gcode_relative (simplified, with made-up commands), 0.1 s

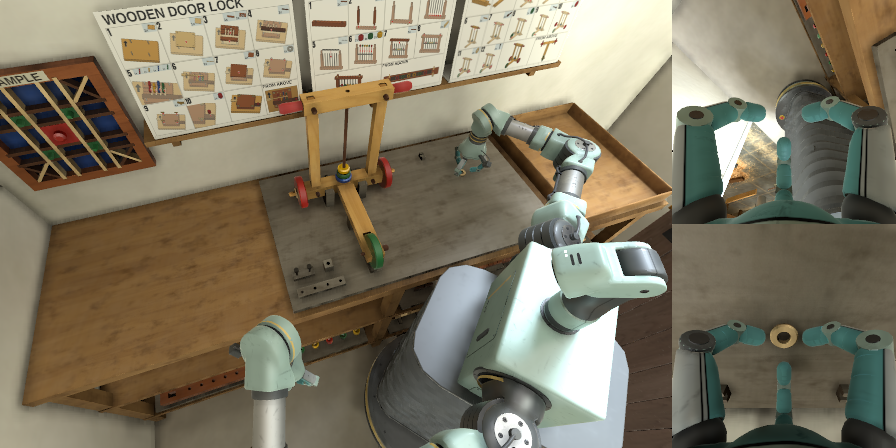R 296 -641 842, 0 0 -100, 95 31 0, 46, tips 0 -31 133, 26 15 132, -27 15 132. L 426 308 988, 0 1 -100, 71 -71 -1, 44, tips 0 30 133, 26 -15 133, -26 -15 133. Base. Camera 272 380 1780, 27 -49 -83, -86 -51 2

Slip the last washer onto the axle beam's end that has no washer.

T1 G91 G1 X0.4 Y0.1 Z-4.5 A0.0 B0.0 C0.0 S45.6
